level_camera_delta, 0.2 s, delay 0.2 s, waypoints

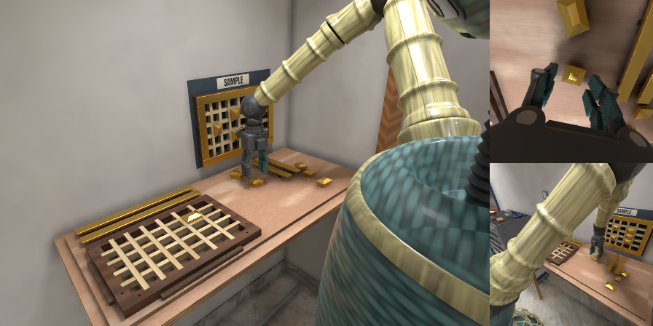R 22 457 957, 0 100 -1, 87 0 49, 56. Camera 533, -1 41 91, 100 3 0

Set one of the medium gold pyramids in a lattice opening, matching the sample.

R503513503501498500500
